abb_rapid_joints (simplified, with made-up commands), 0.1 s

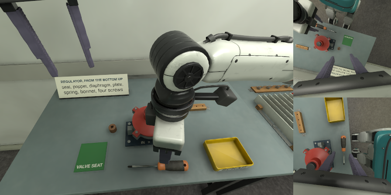R joints 92 21 -80 123 99 -100 23, 298 -51 143, -1 -5 -100, -98 18 0, 57. L joints 128 37 -93 96 -57 106 -88, 400 164 335, 0 0 -100, -48 88 0, 64. Torso joints 369. Base. Head 0 46. Camera 150 0 489, 70 0 -72, 0 -100 0
T_ROB_R: MoveAbsJ [92.5,20.9,-80.3,122.9,98.7,-100.0,23.1], v10, fine, tool0;
T_ROB_R: g_MoveTo 56.8;
T_ROB_L: MoveAbsJ [127.7,36.8,-92.8,96.2,-57.3,106.0,-88.4], v10, fine, tool0;
T_ROB_L: g_MoveTo 64.4;
Set_torso [368.5];
Set_base [0.0,0.0,0.0];
Set_head [0.0,45.9];

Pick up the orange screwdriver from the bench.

T_ROB_R: MoveAbsJ [88.5,20.9,-84.0,125.9,92.7,-97.8,15.8], v300, fine, tool0;
T_ROB_L: MoveAbsJ [127.2,29.1,-90.4,91.7,-56.1,105.7,-92.4], v400, fine, tool0;
Set_base [-0.1,0.0,0.0];
Set_head [-0.2,45.8];
